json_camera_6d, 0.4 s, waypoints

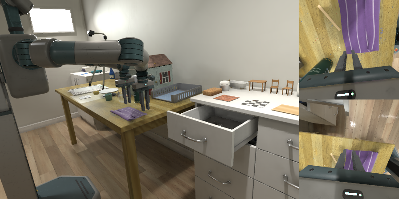R -25 54 1159, 9 96 27, -80 23 -55, 24. L -156 17 1332, 9 96 27, -80 23 -55, 21. Base. Camera 484, -9 -96 -27
{"right": {"position": [-0.025, 0.054, 1.159], "rotation": [0.590, 0.169, -0.790, -0.802, 0.232, -0.550], "gripper": 0.024}, "left": {"position": [-0.156, 0.017, 1.332], "rotation": [0.589, 0.169, -0.790, -0.803, 0.232, -0.549], "gripper": 0.021}, "base": [0.000, 0.000, 0.000]}

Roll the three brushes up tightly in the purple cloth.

{"right": {"position": [-0.024, 0.082, 1.176], "rotation": [0.597, 0.168, -0.784, -0.797, 0.233, -0.557], "gripper": 0.026}, "left": {"position": [-0.157, 0.046, 1.348], "rotation": [0.589, 0.169, -0.790, -0.803, 0.231, -0.549], "gripper": 0.026}, "base": [0.000, 0.000, 0.000]}
